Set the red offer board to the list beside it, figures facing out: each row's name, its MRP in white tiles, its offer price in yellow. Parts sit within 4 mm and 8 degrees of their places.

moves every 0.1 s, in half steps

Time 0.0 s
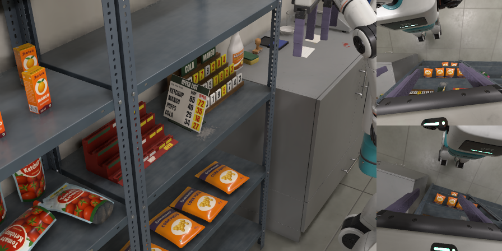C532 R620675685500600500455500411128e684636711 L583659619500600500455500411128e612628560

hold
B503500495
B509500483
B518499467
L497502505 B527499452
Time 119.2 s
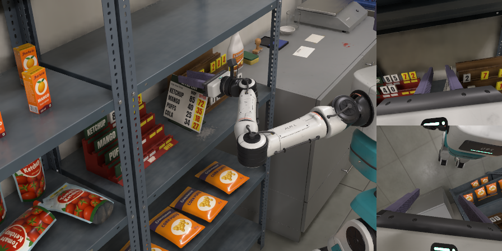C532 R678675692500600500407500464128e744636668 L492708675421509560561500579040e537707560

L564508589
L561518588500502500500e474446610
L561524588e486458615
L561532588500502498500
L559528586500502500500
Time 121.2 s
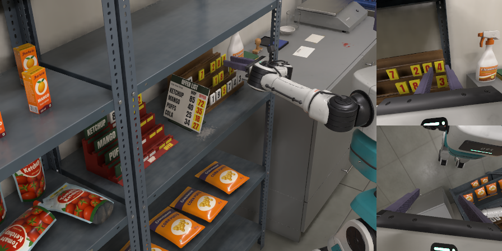C532 R678675692500600500407500464128e744636668 L536732753423509563563500577040e557699648

L503536503
L500528500
L500514500
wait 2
L500500500500500500480
hold
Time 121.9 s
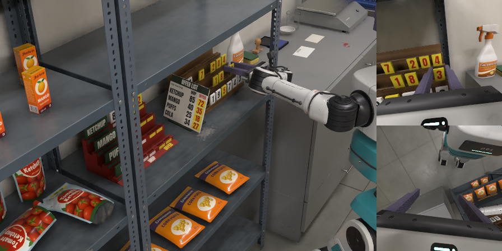C532 R678675692500600500407500464128e744636668 L537738754423508564564500577040e558703649

hold
hold
hold
hold
L500490500
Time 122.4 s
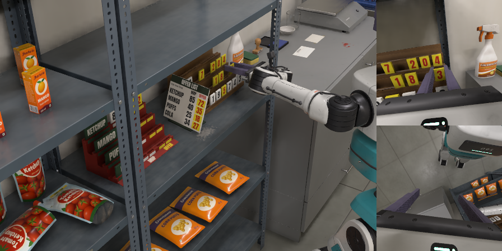C532 R678675692500600500407500464128e744636668 L537738754423508564564500577031e558703649

L500472498e497476497
L494462493
L485470481
L478480469
L475484457
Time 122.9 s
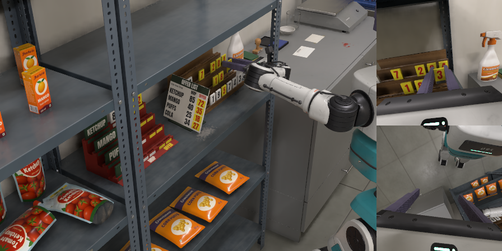C532 R678675692500600500407500464128e744636668 L533731749424509564564500577031e554697645

L488488452
L510492448
L512488450
L496482452498498500500
L472476447
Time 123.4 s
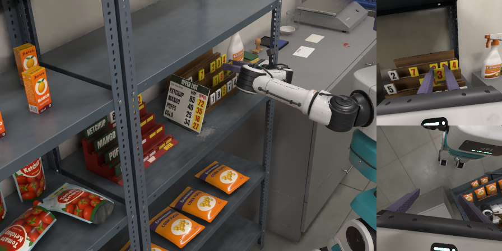C532 R678675692500600500407500464128e744636668 L533726735423509564564501577031e546693635

L453466436
L441458428499500502500e457474412
L436456427e461476405
L436456427498500500500
L436456425498498500500
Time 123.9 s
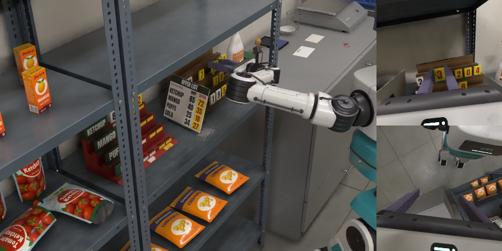C532 R678675692500600500407500464128e744636668 L516715715424509564564502577031e535688610

L435456424499498502500
L436456425499500502500
L436460425499500502500
L435464424497500503500
L435468422
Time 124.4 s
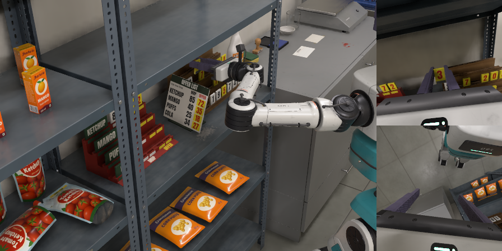C532 R678675692500600500407500464128e744636668 L498704693423509563564506577031e532694580

L432476420
L430486419499500502500
L429496417
L432508418499498502500e533556428
L432520420e534552440
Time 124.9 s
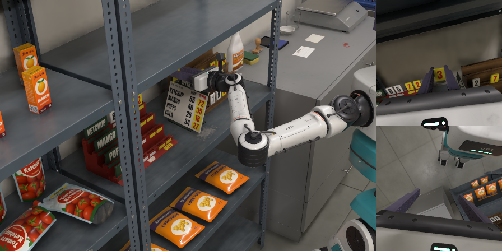C532 R678675692500600500407500464128e744636668 L479703671423509563564507577031e539708556

L435534424498500500500e536546448
L438546425496500501500e537540451
L438550427
L441556428499500502500
L445554438499500502500
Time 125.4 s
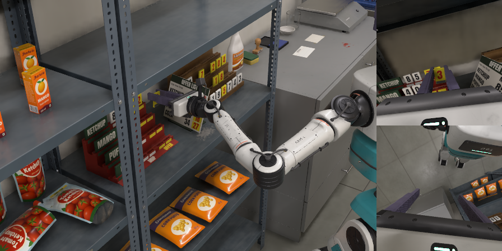C532 R678675692500600500407500464128e744636668 L461716651423509563564510576031e549718543

L450550451
L456538472498498500500e502510501
L462528495e491510515
L472516505
L486508503
